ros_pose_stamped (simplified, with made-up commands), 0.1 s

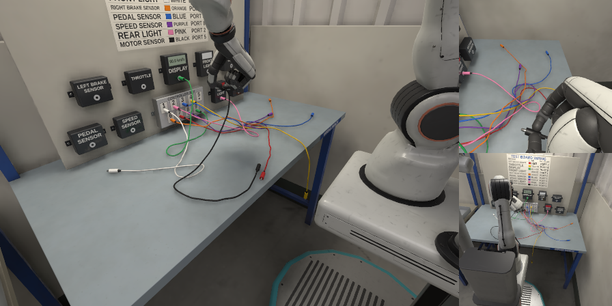R 587 47 219, 49 5 -87, -37 -90 -25, 0, tips 24 52 154, 26 78 157, 9 64 89, -14 61 80, -31 59 72. Base. Camera 86 584 422, 57 -64 -52, -76 -65 -2
pose: {position: {x: 0.5874, y: 0.0473, z: 0.2194}, orientation: {x: -0.944, y: 0.214, z: -0.239, w: 0.080}}
gripper: {position: 0.0000}
thumb: {thumb_x: 0.0242, thumb_y: 0.0521, thumb_z: 0.1543}
index: {index_x: 0.0260, index_y: 0.0779, index_z: 0.1569}
middle: {middle_x: 0.0093, middle_y: 0.0637, middle_z: 0.0889}
ring: {ring_x: -0.0140, ring_y: 0.0611, ring_z: 0.0795}
little: {little_x: -0.0311, little_y: 0.0595, little_z: 0.0721}
base: {forward: 0.0000, left: 0.0000, turn_left: 0.000}

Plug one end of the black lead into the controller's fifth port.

pose: {position: {x: 0.6187, y: -0.0025, z: 0.2123}, orientation: {x: -0.951, y: 0.158, z: -0.242, w: 0.110}}
thumb: {thumb_x: 0.0283, thumb_y: 0.0715, thumb_z: 0.1447}
index: {index_x: 0.0301, index_y: 0.0597, index_z: 0.1458}
middle: {middle_x: 0.0093, middle_y: 0.0638, middle_z: 0.0894}
ring: {ring_x: -0.0142, ring_y: 0.0615, ring_z: 0.0793}
little: {little_x: -0.0305, little_y: 0.0591, little_z: 0.0727}
base: {forward: 0.0000, left: 0.0001, turn_left: 0.000}
